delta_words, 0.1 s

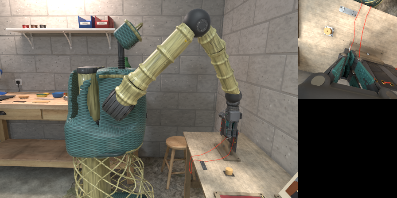R 487 438 1040, 4 100 0, 4 0 100, 3. Base. Camera 1326, 0 22 98, 100 0 0

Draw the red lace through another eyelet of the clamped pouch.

R right 1 tipleft 1 close 3 B500500500
